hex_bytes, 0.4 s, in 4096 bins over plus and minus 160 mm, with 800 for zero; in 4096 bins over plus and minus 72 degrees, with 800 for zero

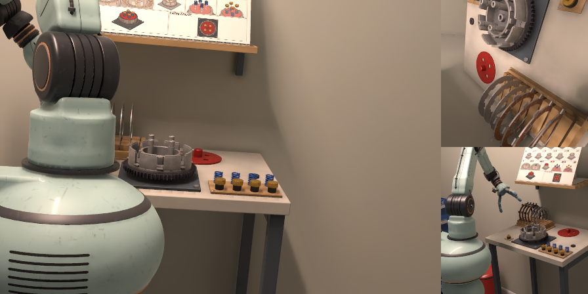R -337 235 1444, 70 71 11, -71 67 22, 142, tips 0 -94 139, 81 47 140, -82 47 139. Base. Camera 431, 2 24 97, 100 -9 0

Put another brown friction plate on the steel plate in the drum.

5AFB91750A3076D6E600E800800800800800800800800800800800800
